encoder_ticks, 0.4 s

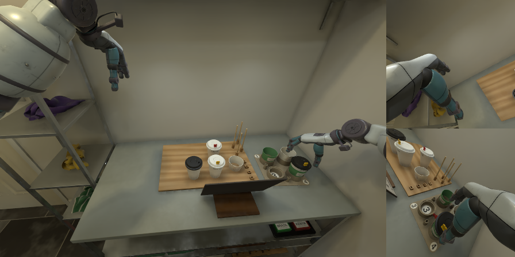R joints 83 83 -91 84 114 -40 -41, 624 -637 173, 0 0 -100, 89 46 0, 110, tips 21 -7 153, 34 123 155, 9 123 155. L joints 90 39 -47 100 56 -103 43, 743 196 562, 0 0 -100, -100 0 0, 119, tips 22 14 152, 30 -130 154, 6 -130 154. Torso joints 552. Base. Camera 136 -11 749, 81 -10 -58, -12 -99 0
2990,2987,1016,3000,3346,1594,1585,110,21,-7,153,34,123,155,9,123,155,3071,2491,1518,3185,2684,877,2536,119,22,14,152,30,-130,154,6,-130,154,552,0,0,2048

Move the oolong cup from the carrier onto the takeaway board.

2957,2975,1020,2956,3389,1608,1524,109,21,-7,153,34,123,155,9,123,155,3071,2491,1518,3186,2684,876,2536,119,22,14,152,30,-130,154,6,-130,154,552,0,0,2048
